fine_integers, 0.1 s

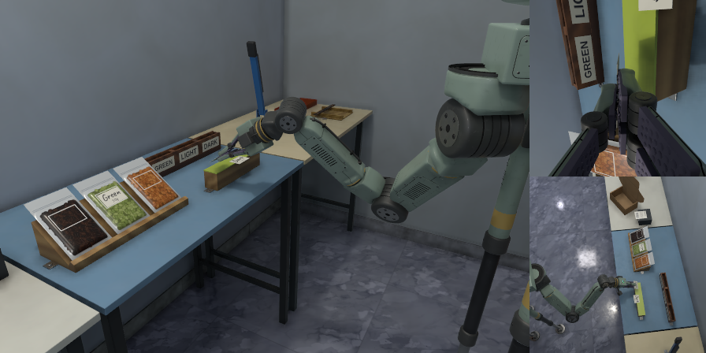R 807 -165 108, 81 -17 -56, -53 18 -83, 0. Base. Camera 377 769 484, 29 -87 -40, -95 -32 0
80749,-16499,10833,-14114,18595,-9370,0,0,0,0

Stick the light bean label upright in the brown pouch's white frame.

82690,-13545,12833,-15029,18600,-9305,0,-2,-9,-1
